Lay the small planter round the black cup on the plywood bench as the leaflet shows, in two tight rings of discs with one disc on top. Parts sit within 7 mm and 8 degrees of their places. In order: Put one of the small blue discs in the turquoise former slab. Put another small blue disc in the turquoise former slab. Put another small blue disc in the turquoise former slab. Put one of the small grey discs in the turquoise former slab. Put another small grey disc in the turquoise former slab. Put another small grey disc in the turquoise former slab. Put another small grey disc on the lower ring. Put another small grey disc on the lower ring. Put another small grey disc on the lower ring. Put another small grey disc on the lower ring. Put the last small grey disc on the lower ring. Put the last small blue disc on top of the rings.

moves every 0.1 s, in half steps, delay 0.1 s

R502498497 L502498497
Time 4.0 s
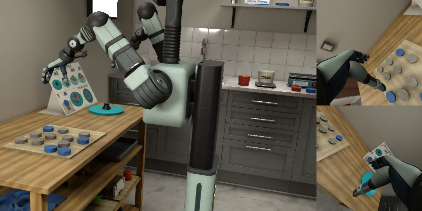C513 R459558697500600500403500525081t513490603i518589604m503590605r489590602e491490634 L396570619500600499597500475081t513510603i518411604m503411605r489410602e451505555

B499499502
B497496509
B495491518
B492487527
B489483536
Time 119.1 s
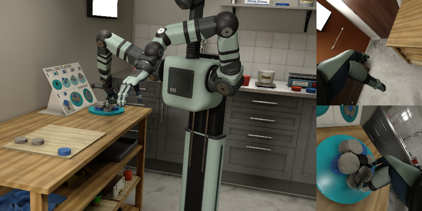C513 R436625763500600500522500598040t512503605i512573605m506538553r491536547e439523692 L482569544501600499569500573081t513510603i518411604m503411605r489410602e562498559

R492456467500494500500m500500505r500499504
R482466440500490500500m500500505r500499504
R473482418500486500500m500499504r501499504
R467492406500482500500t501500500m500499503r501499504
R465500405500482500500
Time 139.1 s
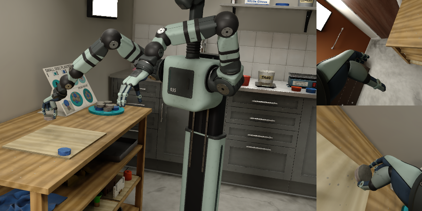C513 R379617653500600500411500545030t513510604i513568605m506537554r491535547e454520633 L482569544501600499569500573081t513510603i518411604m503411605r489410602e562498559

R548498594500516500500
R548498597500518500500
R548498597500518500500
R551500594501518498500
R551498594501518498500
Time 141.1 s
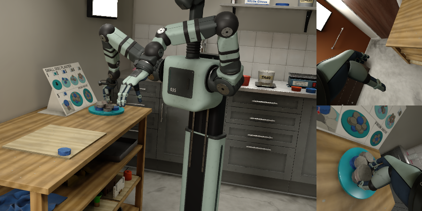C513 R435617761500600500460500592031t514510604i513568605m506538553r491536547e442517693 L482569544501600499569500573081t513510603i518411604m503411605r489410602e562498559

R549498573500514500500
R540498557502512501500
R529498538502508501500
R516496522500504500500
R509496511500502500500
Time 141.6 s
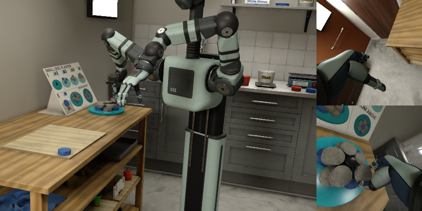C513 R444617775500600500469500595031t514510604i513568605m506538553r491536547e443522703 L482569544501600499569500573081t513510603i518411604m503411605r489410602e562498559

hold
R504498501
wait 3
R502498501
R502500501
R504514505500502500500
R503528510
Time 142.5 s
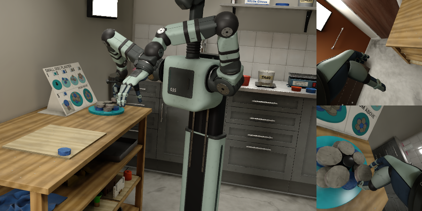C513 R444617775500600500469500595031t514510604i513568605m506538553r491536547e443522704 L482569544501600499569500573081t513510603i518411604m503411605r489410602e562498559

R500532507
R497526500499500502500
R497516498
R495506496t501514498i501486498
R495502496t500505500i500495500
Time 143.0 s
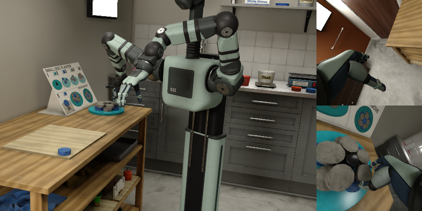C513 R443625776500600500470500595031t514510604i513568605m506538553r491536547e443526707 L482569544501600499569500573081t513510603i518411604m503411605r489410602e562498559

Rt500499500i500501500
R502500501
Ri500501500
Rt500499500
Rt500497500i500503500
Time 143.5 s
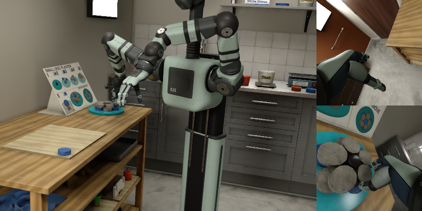C513 R442625776500600500470500595035t513507604i513571605m506538553r491536547e443527707 L482569544501600499569500573081t513510603i518411604m503411605r489410602e562498559

Rt500496500i500504500
Rm500500501r500500501
Rt500499500i500501500m500499504r500499504
R501500498m500498506r500499504
Rt499501500m500499506r500499504
R503498500m500500505r500499504
Rm500500504r500499504
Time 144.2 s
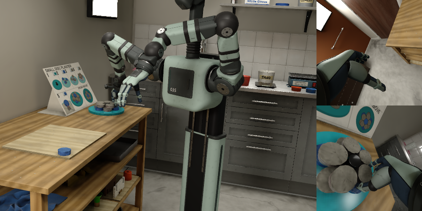C513 R442625776500600500470500595038t513505604i513574605m506536559r491535552e443527707 L482569544501600499569500573081t513510603i518411604m503411605r489410602e562498559

Rr500499503
R503492500
R503482500
R498468493500498500500t500496500i500504500
R486458478500496500500
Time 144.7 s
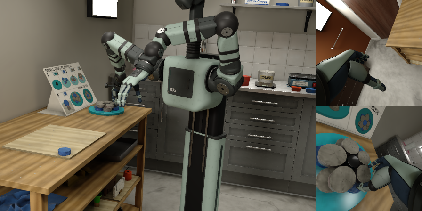C513 R442623776500600500470500595038t513505604i513574605m506536562r491534555e443526706 L482569544501600499569500573081t513510603i518411604m503411605r489410602e562498559

R472460457500492500500
R458474435500488500500
R450486419500486500500t500499500i500501500
R450494412500486500500
R453500409500484500500
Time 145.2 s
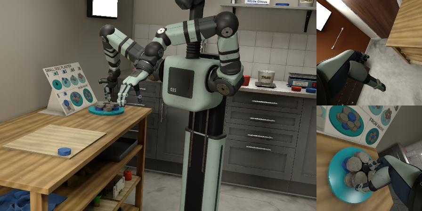C513 R431616759500600500460500592044t513501604i513578605m506536562r491534555e442517693 L482569544501600499569500573081t513510603i518411604m503411605r489410602e562498559

R456502408500484500500
R459502406500484500500
R463502404500484500500
R467502402500484500500
R470502402499484502500
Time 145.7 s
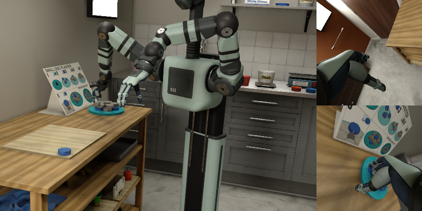C513 R418617730500600500446500584044t513500604i513578605m506536562r491534555e443513669 L482569544501600499569500573081t513510603i518411604m503411605r489410602e562498559

R473502401499486502500
R476502401500486500500
R479502400500484500500
R480502399500484500500
R484502399500484500500
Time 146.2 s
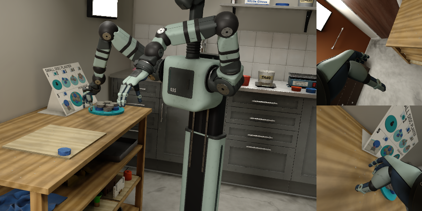C513 R412618704500600500435500576044t513500604i513578605m506536562r491534555e447513653 L482569544501600499569500573081t513510603i518411604m503411605r489410602e562498559

R487502399500484500500
R490502399500484500500
R491502397499484502500
R492502395499484502500
R494502396500486500500
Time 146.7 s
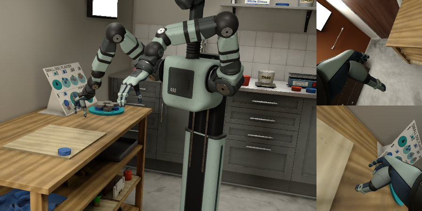C513 R408620675500600500424500565044t513500604i513578605m506536562r491534555e458514635 L482569544501600499569500573081t513510603i518411604m503411605r489410602e562498559

R497502396500484500500
R498504397499484502500
R501504397500484500500e530504475
R503504398500484500500e519496491
R504502396500484500500e504494501
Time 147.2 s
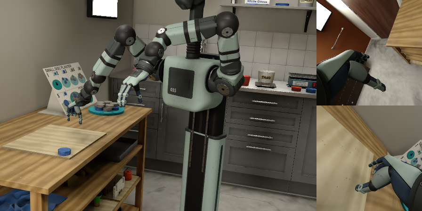C513 R408621645500600500415500553044t513500604i513578605m506536562r491534555e469515624 L482569543501600499569500573081t513510603i518411604m503411605r489410602e562498559

R505502398500484500500e502500497
R505504398499484502500e504508491
R508506394500484500500e504516488
R509504395500484500500e498518489
R511502397500484500500e494522488
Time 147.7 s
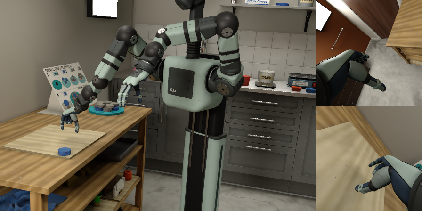C513 R410623613500600500408500538044t513500604i513578605m506536562r491534555e471517621 L482569543501600499569500573081t513510603i518411604m503411605r489410602e562498559

R513504398500486500500e497528483
R511504399499486502500e501534478
R513504408497486500500e500534480
R512502422498486499500e496534482
R508502444500490500500e495530486
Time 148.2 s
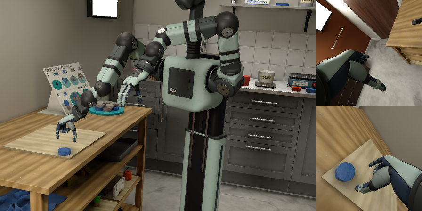C513 R413624588500600500404500527044t513500604i513578605m506536562r491534555e471523617 L482569543500600499569500573081t513510603i518411604m503411605r489410602e562498559

R505500466e497522490
R503500485500498500500
R502498494
R501498498
hold
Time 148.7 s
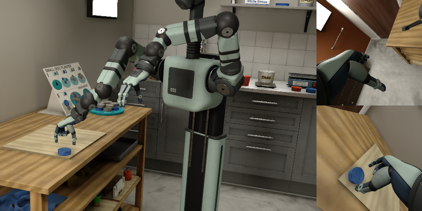C513 R414624581500600500403500523044t513500604i513578605m506536562r491534555e471527615 L482569543500600499569500573081t513510603i518411604m503411605r489410602e562498559

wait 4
R499500504
hold
hold
hold
R501512498
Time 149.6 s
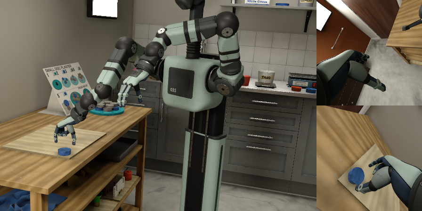C513 R414624581500600500403500523044t513500604i513578605m506536562r491534555e471527615 L482569543501600499569500573081t513510603i518411604m503411605r489410602e562498559

R501528496
R499536494499498502500
R500534497t500502500i500499500
R502524501500500500500t500506500i500495500
R502512501t500509500i500492500
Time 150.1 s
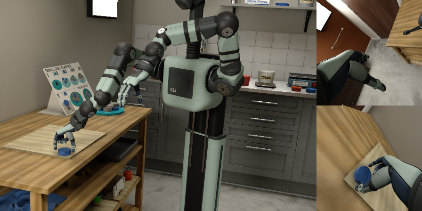C513 R414632580500600500403500523043t513501604i513578605m506536562r491534555e470533613 L482569543501600499569500573081t513510603i518411604m503411605r489410602e562498559

R502504501t500510500i500490500
Rt500511500i500489500
Rt500501500i500499500
Rt501506500i501493500m500500498r500500499
Rt501513499i501487499m500500497r500500497
Rt501516498i501484498
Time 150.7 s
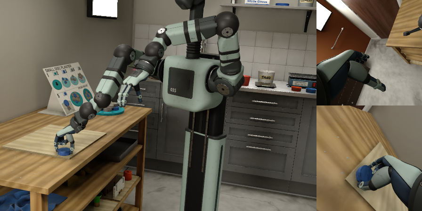C513 R414633580500600500403500523031t512509605i513569606m506536561r491534555e469535613 L482569543500600499569500573081t513510603i518411604m503411605r489410602e562498559

R500498503t501518497i501482497m500500497
R500488503t501519497i502482497r500500498
R502472504m500500497r500500498
R500450510500502500500i502482497r500500498
R498436523500504500500
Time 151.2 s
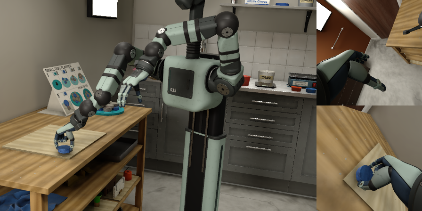C513 R414630580500600500403500523030t513510604i513568606m506536557r491534551e470533614 L482569543501600499569500573081t513510603i518411604m503411605r489410602e562498559

R493436550500508500500m500500498r500501498
R489446573500514500500
R486464591500518500500
R484482600500518500500m500501498r500501498
R485492605500518500500
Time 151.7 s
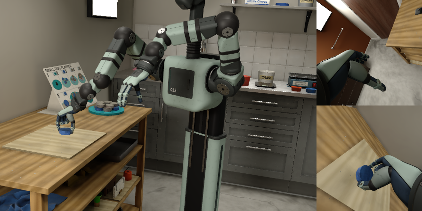C513 R411616598500600500406500534030t513510604i513568606m506537554r491535549e468517623 L482569544500600499569500573081t513510603i518411604m503411605r489410602e562498559

R488496608500520500500
R491498605500520500500
R492498606500520500500
R495498605501520498500
R498498605501518498500
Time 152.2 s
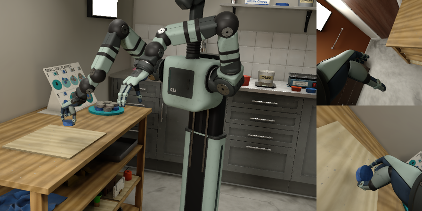C513 R407616627500600500414500551030t513510604i513568606m506537553r491536547e461510636 L482569544501600499569500573081t513510603i518411604m503411605r489410602e562498559

R499498603500518500500
R501500604500520500500
R502500606500520500500
R505498605502520501500
R506498604502520501500
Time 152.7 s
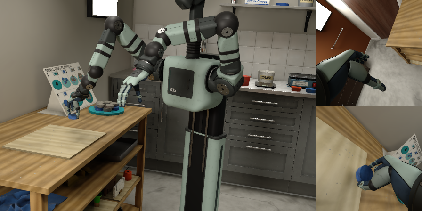C513 R406616656500600500425500566030t513510604i513568605m506537553r491536547e454506650 L482569544501600499569500573081t513510603i518411604m503411605r489410602e562498559

R509498603500520500500
R512498603500518500500
R513498604500518500500
R515500602500520500500
R516500601500520500500
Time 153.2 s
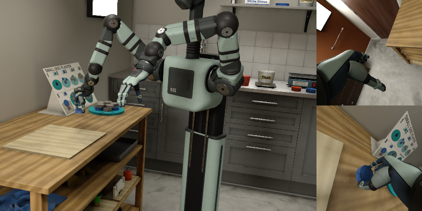C513 R408616686500600500439500579030t513510604i513568605m506537553r491536547e450504666 L482569544501600499569500573081t513510603i518411604m503411605r489410602e562498559

R517498602500518500500
R520498601500518500500
R523498601500520500500
R526498600501520498500e498504526
R527498602503520500500e494508505
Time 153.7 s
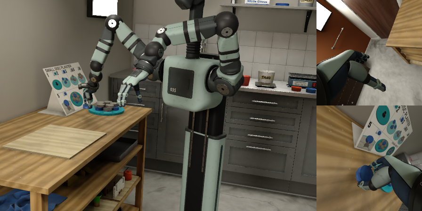C513 R412616714500600499454501589030t513510604i513568605m506537553r491536547e450504683 L482569544501600499569500573081t513510603i518411604m503411605r489410602e562498559

R526498600502520501500e492512511
R528498597499520502500e490514517
R531498600500520500500e489518522
R533498601500520500500e490520530
R534498599500520500500e486526529
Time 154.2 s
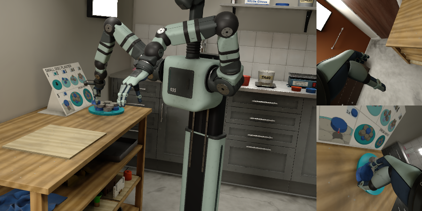C513 R419616743500600500472500596030t513510604i513568605m506537553r491536547e448507688 L482569544501600499569500573081t513510603i518411604m503411605r489410602e562498559

R535498598502518501500e488526533
R536498593502518501500e493526540
R533498581500516500500e489530529
R527498564500514500500e487528521
R519498541502510501500e494518515
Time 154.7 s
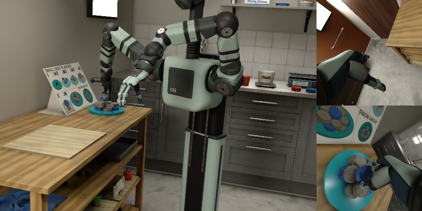C513 R428616768500600500488500599030t513510604i513568605m506537553r491536547e446514697 L482569544501600499569500573081t513510603i518411604m503411605r489410602e562498559

R514498522
R507496510
R504496505500502500500
R503498502
hold
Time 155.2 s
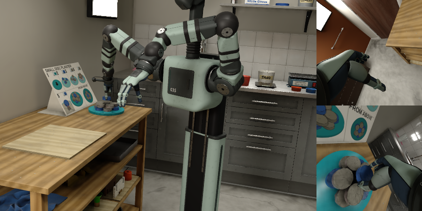C513 R430616773500600500492500600030t513510604i513568605m506537553r491536547e445517700 L482569544501600499569500573081t513510603i518411604m503411605r489410602e562498559

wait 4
R506496499
hold
hold
hold
R503508500
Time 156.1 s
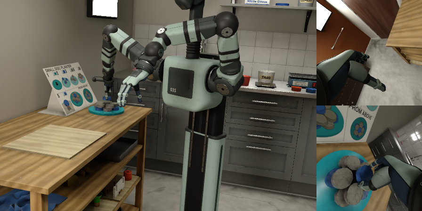C513 R430615773500600500492500600030t513510604i513568605m506537553r491536547e445517700 L482569544501600499569500573081t513510603i518411604m503411605r489410602e562498559

R503518500500498500500
R503520500
R503516500t502514498i501486498
R503510500t500505500i500495500
R503506500t500499500i500501500
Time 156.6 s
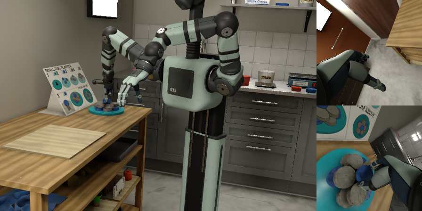C513 R430620772500600500491500600031t513510604i513568605m506537553r491536547e444519702 L482569544501600499569500573081t513510603i518411604m503411605r489410602e562498559

hold
Ri500501500
Rt500499500
Rt500497500i500502500
Rt500496500i501504500
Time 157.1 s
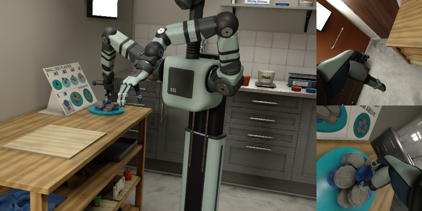C513 R430621772500600500491500600034t513507605i513571606m506537553r491536547e444520702 L482569544501600499569500573081t513510603i518411604m503411605r489410602e562498559

R502490501499500502500t500497500i500503500
R503478500m500499504r500499504
R506460499t500496500i500504500m500499506
R507442498t500493500i500507500m500499507r500499505
R515426489t500490500i500510500m500500505r500499504
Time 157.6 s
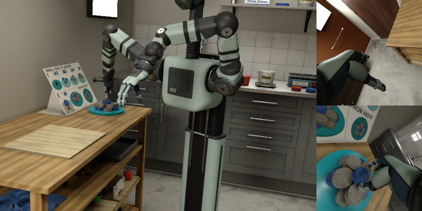C513 R430614773500600500491500600041t513502605i513576606m506536558r491535551e445517700 L482569544501600499569500573081t513510603i518411604m503411605r489410602e562498559

R523418479t500492500m500500503r500499504
R530420472i500504500
R536428467m500500501
R535442469
R530456475
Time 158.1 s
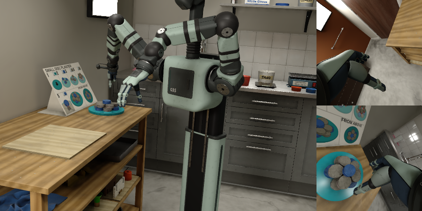C513 R437594765500600500491500600054t513493604i513584605m506536562r491534555e453503688 L482569544501600499569500573081t513510603i518411604m503411605r489410602e562498559

R519472484
R511484491
hold
R506496499
hold
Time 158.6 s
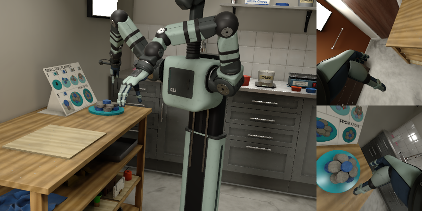C513 R441589762500600500491500600054t513493604i513583606m506536562r491534555e457498682 L482569544501600499569500573081t513510603i518411604m503411605r489410602e562498559

hold
R503498500
hold
hold
hold
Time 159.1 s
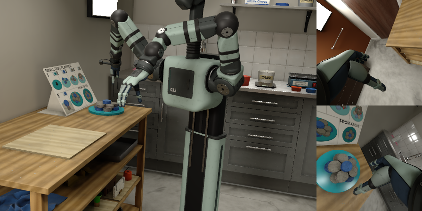C513 R441588762500600500491500600054t513493604i513583606m506536562r491534555e457498682 L482569544501600499569500573081t513510603i518411604m503411605r489410602e562498559

hold
hold
hold
hold
hold
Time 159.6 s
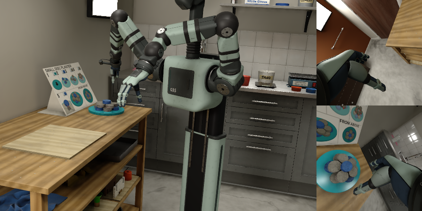C513 R441588762500600500491500600054t513493604i513583606m506536562r491534555e457498682 L482569544501600499569500573081t513510603i518411604m503411605r489410602e562498559

done
